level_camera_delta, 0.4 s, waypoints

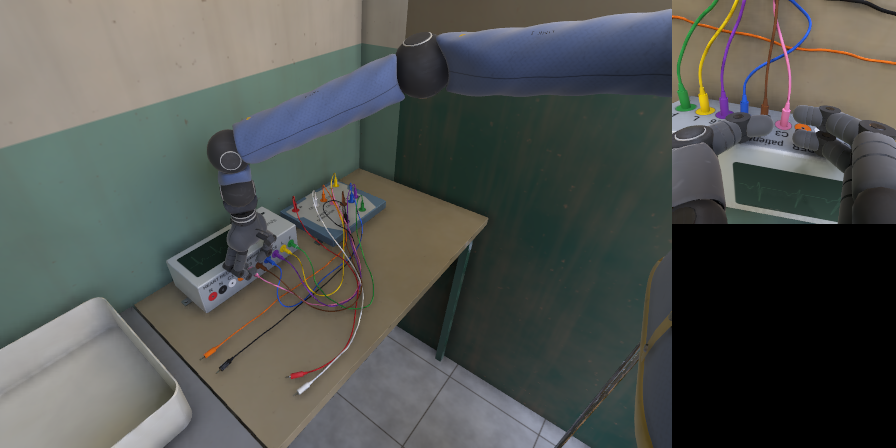R -236 697 743, -3 99 12, -58 8 -81, 21, tips 0 -23 159, 15 19 160, -15 21 160. Base. Camera 778, -1 60 80, 100 2 0

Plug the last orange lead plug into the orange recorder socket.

R487466446494447504499t500501499i500501500m500499500 B500500500
